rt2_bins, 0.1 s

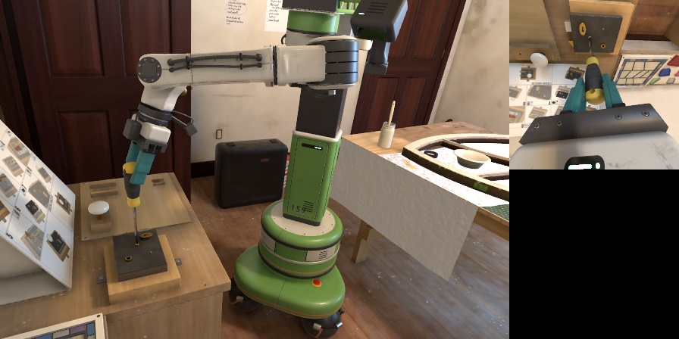R 821 -238 234, 32 -19 -93, 51 86 1, 32. Base. Camera 1368 221 592, -85 -29 -43, -36 93 8

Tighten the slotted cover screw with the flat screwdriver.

0 129 127 131 130 133 136 255 128 128 128
